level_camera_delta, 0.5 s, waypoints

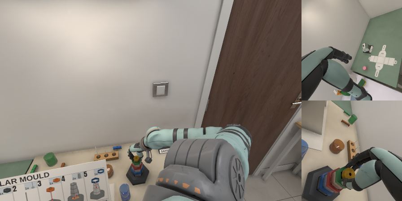R -70 643 447, 1 100 -1, -92 1 40, 22, tips 11 21 104, 20 55 105, 5 58 105. L -472 190 -399, 0 100 0, 92 0 -39, 81, tips 13 10 103, 18 -89 104, 3 -90 105. Base. Head -67 33. Camera 787, 0 55 83, 100 0 0

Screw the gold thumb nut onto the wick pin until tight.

R501499503502615500485t502508499i500497500m500497500 L501500498 B500500500 E500500
